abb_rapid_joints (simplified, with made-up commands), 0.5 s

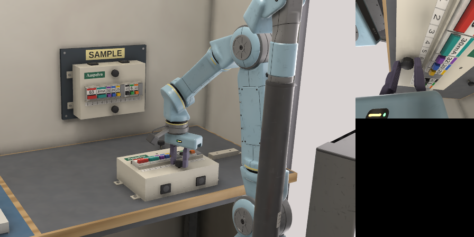R joints 14 3 5 126 -16 59 57, 392 -53 89, 0 0 -100, 99 15 0, 29. Torso joints 393. Base. Camera -511 980 621, 63 -72 -28, -75 -66 4
MoveAbsJ [13.5,3.4,4.7,126.1,-16.3,59.3,56.9], v10, fine, tool0;
g_MoveTo 29.4;
Set_torso [392.7];
Set_base [0.0,0.0,0.0];

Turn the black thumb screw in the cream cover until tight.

MoveAbsJ [14.4,2.0,7.2,127.7,-16.2,58.9,0.9], v30, fine, tool0;
Set_base [0.0,0.1,0.0];
